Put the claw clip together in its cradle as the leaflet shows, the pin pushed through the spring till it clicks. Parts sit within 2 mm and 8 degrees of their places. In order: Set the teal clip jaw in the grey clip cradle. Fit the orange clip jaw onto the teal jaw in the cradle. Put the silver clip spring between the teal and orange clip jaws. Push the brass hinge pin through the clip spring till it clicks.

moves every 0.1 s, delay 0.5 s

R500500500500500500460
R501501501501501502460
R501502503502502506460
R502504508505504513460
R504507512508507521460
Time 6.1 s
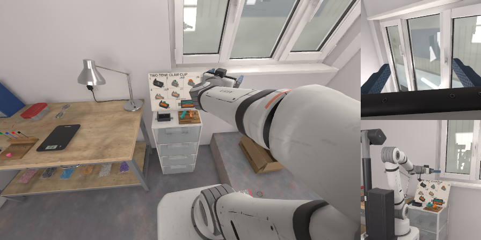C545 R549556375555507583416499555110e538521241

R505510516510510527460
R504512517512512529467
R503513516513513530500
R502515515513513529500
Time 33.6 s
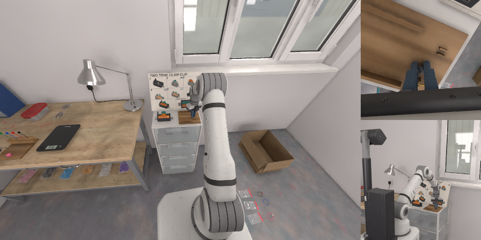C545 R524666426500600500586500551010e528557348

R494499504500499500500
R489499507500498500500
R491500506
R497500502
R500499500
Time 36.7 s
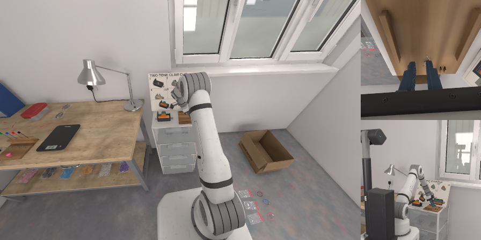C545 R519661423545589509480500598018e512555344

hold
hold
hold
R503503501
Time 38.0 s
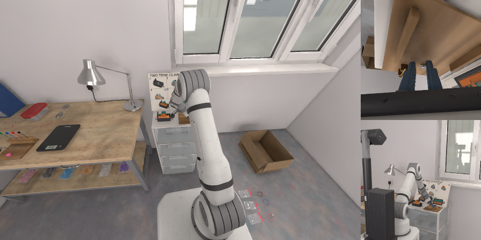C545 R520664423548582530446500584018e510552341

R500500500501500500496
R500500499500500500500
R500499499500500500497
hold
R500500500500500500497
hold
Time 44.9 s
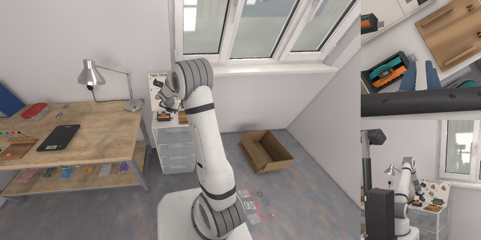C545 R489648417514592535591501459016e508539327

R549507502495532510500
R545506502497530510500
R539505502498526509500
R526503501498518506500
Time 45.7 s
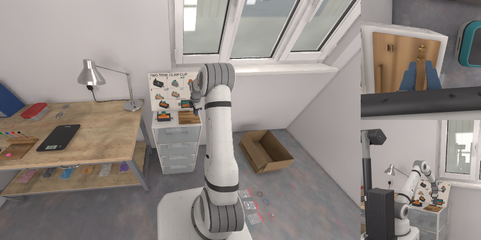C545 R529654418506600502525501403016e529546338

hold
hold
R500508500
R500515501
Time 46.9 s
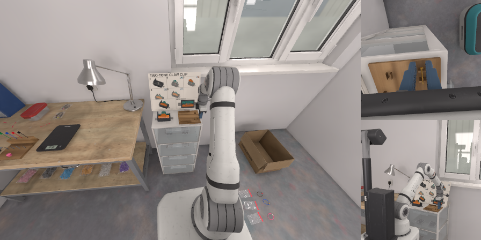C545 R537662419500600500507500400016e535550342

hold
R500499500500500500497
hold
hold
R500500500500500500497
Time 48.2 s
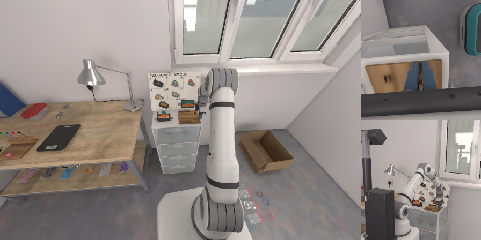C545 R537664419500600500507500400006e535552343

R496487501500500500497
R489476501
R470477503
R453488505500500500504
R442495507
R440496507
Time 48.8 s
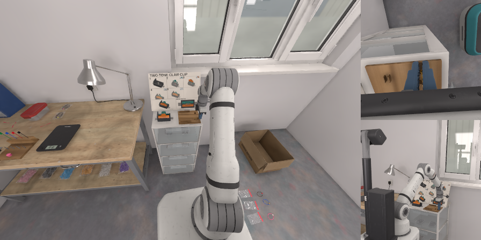C545 R537664419500600500507500400006e534552343

R441496506
R442497506500500501500
R448499505
R455501502
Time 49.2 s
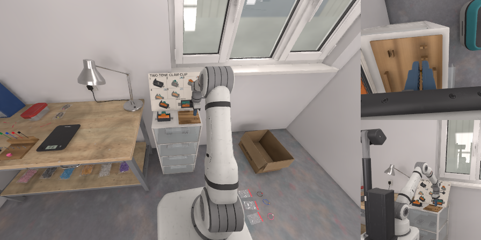C545 R523656421500600500507500400005e529549341

R464503500
R472503499
R484503499
hold
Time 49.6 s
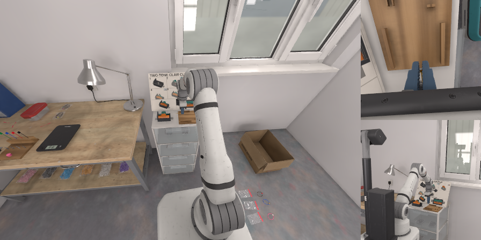C545 R500655423500600500507500400005e518552342

hold
hold
hold
hold
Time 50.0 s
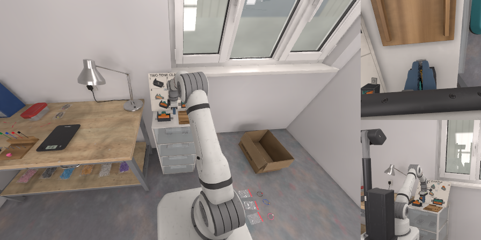C545 R486656423500600500507500400005e510555344

R499501500500501500500
R498503499
R497505499
R497504499
R497502499
R496501500
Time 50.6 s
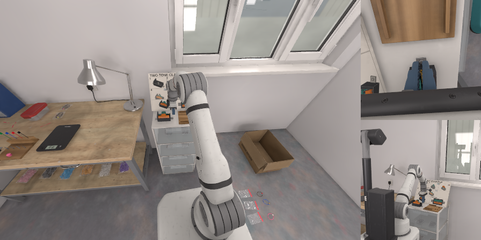C545 R485656423499600500507500400005e509556344

R497500500
R497500500
hold
R498500499
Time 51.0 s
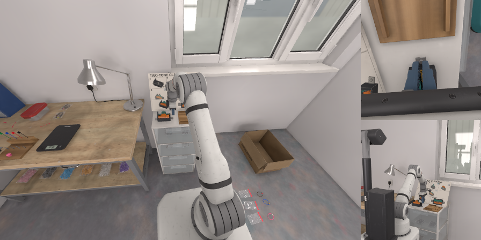C545 R484658423499600500506500400005e509556344

R498500499
hold
R498499500
R498499500
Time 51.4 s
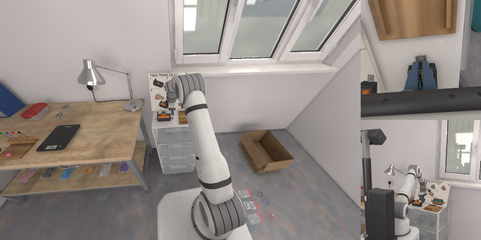C545 R483658423499600500506500400005e508557344

R498500500
R498500500
R498500500
hold
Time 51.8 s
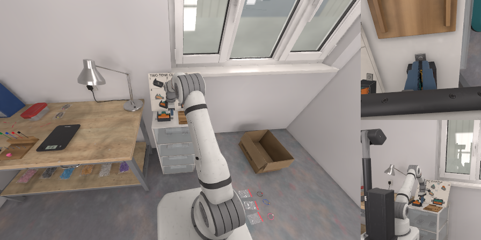C545 R482658423499600500506500400005e508557344

R498500499
R498499500
R498499500
hold
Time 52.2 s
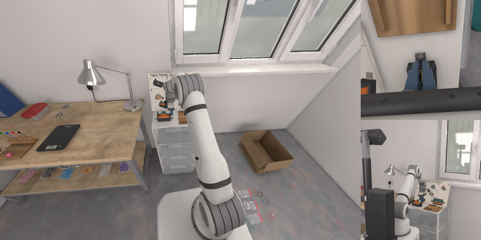C545 R481658423499600500506500400005e507557344

hold
hold
R500499500500500498500
R499498500501500495500
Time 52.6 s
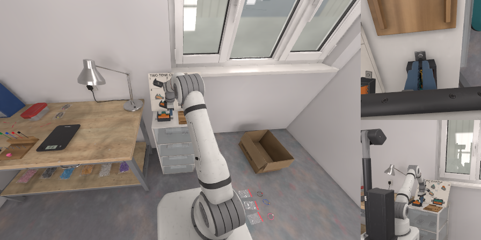C545 R481658423499600500506500400005e507557344

R497498500501500495500
R496499500
R497499500
R496500499
R495500499500500501500
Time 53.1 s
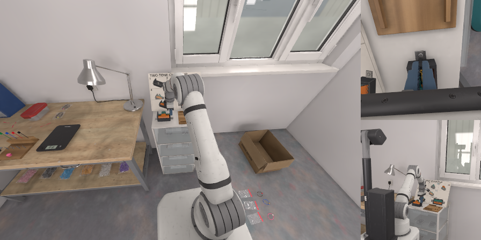C545 R480658423501600500506500400005e507557344

R494501499500500502500
R494500499
R495500499500500502500
R494500500
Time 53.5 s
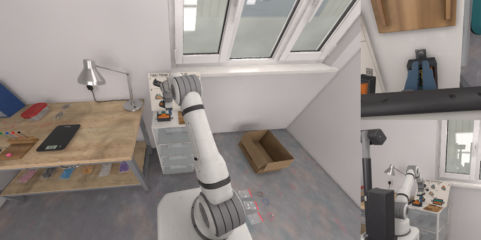C545 R479657423505600501506500400005e505558344

R494500500
R493500499
R492500499
R491500499
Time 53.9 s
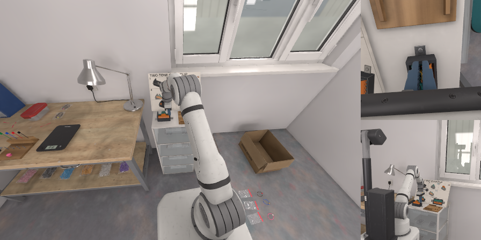C545 R477658422503600501506500400005e504558344

R492500500
R492500500
R493500500
R494500499
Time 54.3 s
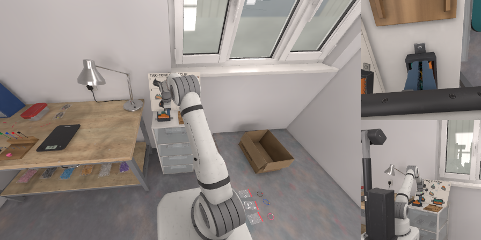C545 R476658422503600500506500400005e503558344

R495500500
R495500500
hold
hold
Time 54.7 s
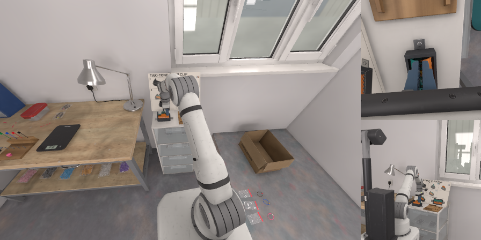C545 R473658422503600500506500400005e502559344

R497500500
R498500500
R499500500
hold
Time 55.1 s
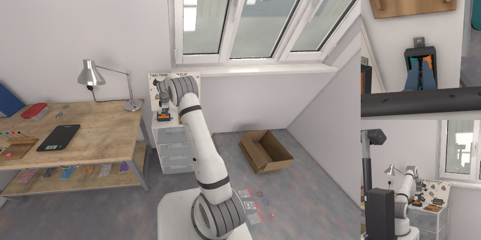C545 R472658422503600500506500400005e502559344

hold
R500500500500500500510
hold
hold
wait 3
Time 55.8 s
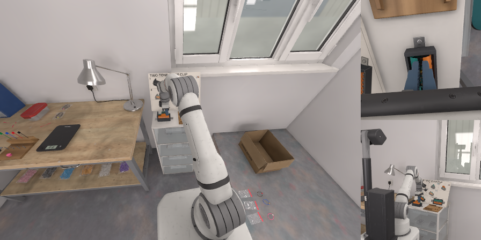C545 R473658422502600500506500400005e502559344

hold
R501500498
R501494498
R501483498499500500500
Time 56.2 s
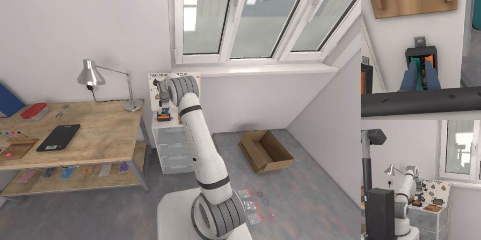C545 R473658422502600501506501400015e502559344

R502470496501500501500
R504462492506500503500
R507458483512500505500
R510456473519500507500
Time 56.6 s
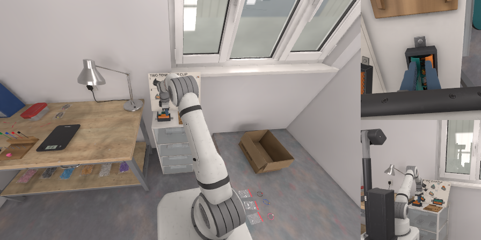C545 R473658422502600501506501400015e502559344

R511460469522500508500
R509468473519500507500
R506479483513500505500
R503491493506500502500
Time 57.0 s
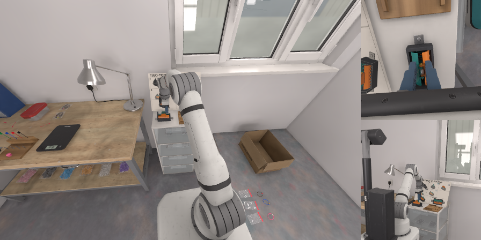C545 R473648421501600503506503400015e504553339

R501498498
hold
hold
hold
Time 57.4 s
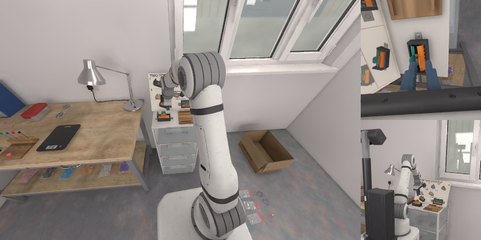C545 R477632411491595530504531405015e512532317

hold
hold
hold
hold
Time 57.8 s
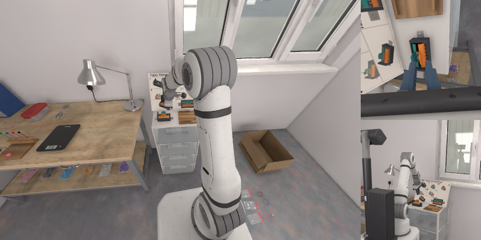C545 R478630408489593535504536407015e514529312

hold
hold
hold
hold
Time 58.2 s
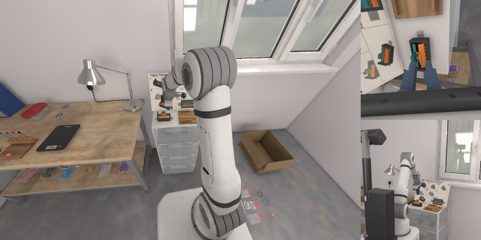C545 R478630408489593535504536407015e514529312

hold
hold
hold
hold
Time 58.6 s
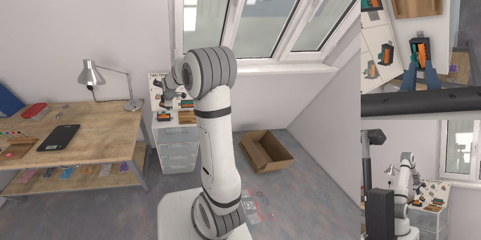C545 R478630408489593535504536407015e514529312

done
